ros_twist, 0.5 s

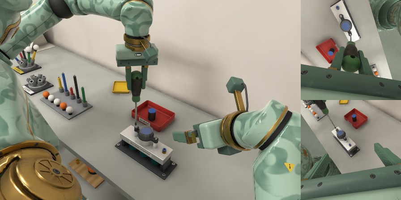R 432 -260 269, 25 71 -66, 94 -33 0, 110. L 429 -21 283, 0 0 -100, -87 49 0, 32. Base. Camera 80 -455 614, 57 60 -57, 75 -66 5

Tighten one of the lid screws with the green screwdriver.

right_twist: {linear: {x: 0.000, y: 0.000, z: 0.000}, angular: {x: 0.00, y: 0.00, z: 0.00}}
right_gripper: {position: 0.110}
left_twist: {linear: {x: -0.004, y: -0.002, z: 0.001}, angular: {x: 0.00, y: 0.00, z: 2.08}}
left_gripper: {position: 0.022}
cmd_vel: {linear: {x: 0.000, y: 0.000}, angular: {z: 0.000}}
